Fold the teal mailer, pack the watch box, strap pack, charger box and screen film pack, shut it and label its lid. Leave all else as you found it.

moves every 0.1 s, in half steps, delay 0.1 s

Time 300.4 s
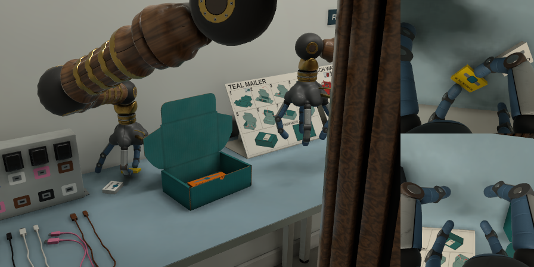C520 R582611545500600500401500514095t500443678i558500678m499557678r443500679e684554535 L437643551500600500491500400041t500531661i624500673m500470665r376500673e428547450

Lt500498500r505500502
L500498496t500498500i499500501m500508495r501500501
L498492492i503500499r497500499
L494486485t500498500i506500497m500507496r494500497
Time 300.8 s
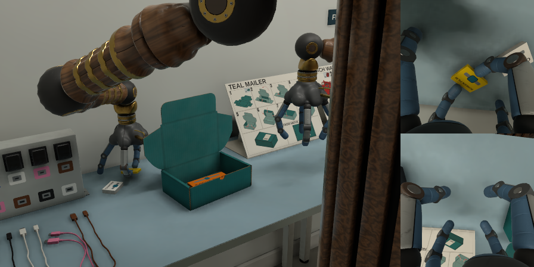C520 R581611545500600500401500514095t500443678i558500678m499557678r443500679e684554535 L437643551500600500491500400042t500532662i617500677m500470665r383500677e428547450

L491486479t500499499i509500495m500506496r492500495
L489492475t500499499i510500494m500505496r490500494
L483496468503506499500t500499499i511500494m500505497r489500494
L479498459505510498500t500497498i508500495m500506496r492500495e477500455
